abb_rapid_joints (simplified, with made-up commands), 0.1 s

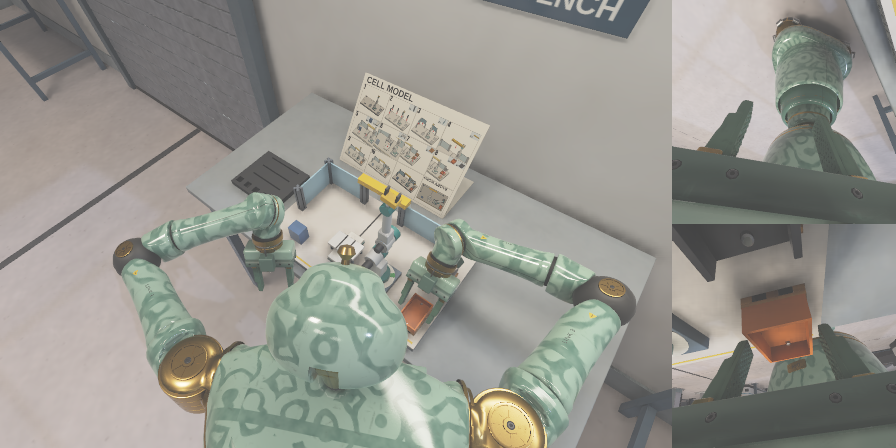R joints 101 44 -101 111 -87 93 -119, 377 -132 38, -52 28 -81, -49 -87 1, 70. L joints 95 55 -77 123 159 -129 -53, 357 214 102, -39 -5 -92, 14 -99 0, 64. Torso joints 223. Base. Camera 12 -56 909, 55 16 -82, 18 -98 -7
T_ROB_R: MoveAbsJ [101.2,44.3,-100.6,110.6,-87.0,93.1,-118.7], v10, fine, tool0;
T_ROB_R: g_MoveTo 69.8;
T_ROB_L: MoveAbsJ [94.9,54.7,-76.8,123.5,158.9,-128.9,-53.0], v10, fine, tool0;
T_ROB_L: g_MoveTo 63.6;
Set_torso [222.6];
Set_base [0.0,0.0,0.0];

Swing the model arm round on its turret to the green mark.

T_ROB_R: MoveAbsJ [98.8,43.7,-99.8,108.7,-87.9,94.2,-120.0], v150, fine, tool0;
T_ROB_L: MoveAbsJ [94.4,54.2,-78.5,122.0,157.5,-127.8,-55.1], v150, fine, tool0;
Set_torso [241.1];
